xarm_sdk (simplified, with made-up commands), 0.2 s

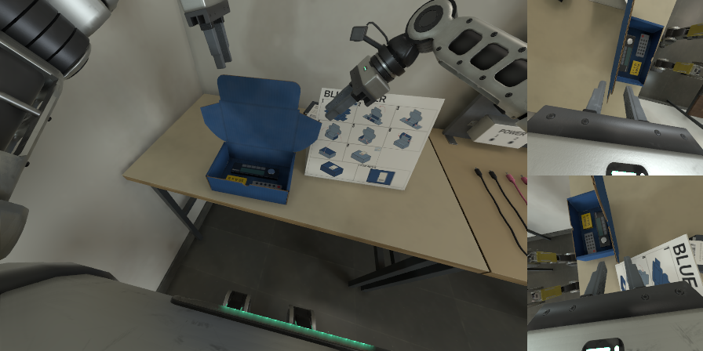R 553 -72 1043, 1 56 -83, 100 -2 -1, 32. L 560 206 1139, -1 -17 -98, -100 2 1, 33. Base. Head 12 52. Camera 113 15 1294, 61 13 -78, 20 -98 0
right.set_servo_cartesian([553.2, -71.7, 1043.1, -179.5, -34.1, 88.5])
right.set_gripper_position(245)
left.set_servo_cartesian([559.9, 205.7, 1138.8, 179.4, -10.1, -91.1])
left.set_gripper_position(252)
base.move(0.0, 0.0, 0.0)
head.move(11.8, 51.6)

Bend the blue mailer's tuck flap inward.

right.set_servo_cartesian([554.1, -56.1, 1021.2, -179.4, -34.0, 88.7])
right.set_gripper_position(215)
left.set_servo_cartesian([560.5, 202.7, 1113.8, 179.3, -10.1, -91.1])
left.set_gripper_position(221)
base.move(-0.1, 0.0, 0.0)
head.move(11.8, 51.5)
